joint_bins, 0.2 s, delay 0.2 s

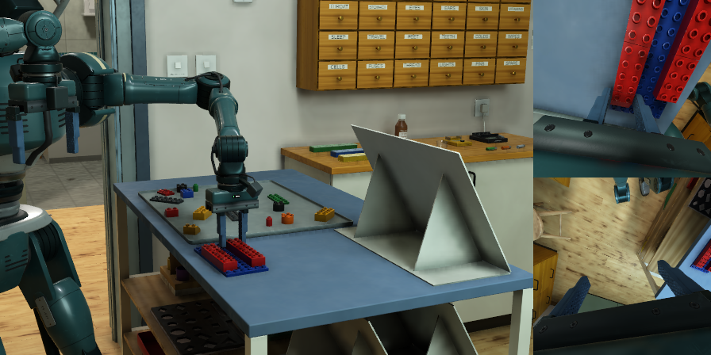R joints 118 51 -94 117 -66 98 -113, 369 -194 286, 0 0 -100, 0 100 0, 110. L joints 89 48 -109 98 -94 70 17, 466 241 26, 1 0 -100, -55 -83 0, 37. Torso joints 431. Base. Camera 1318 -1041 503, -50 84 -21, 86 51 0

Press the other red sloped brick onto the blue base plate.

128 128 128 128 128 128 128 255 134 132 131 133 131 134 128 87 128 128 128 128
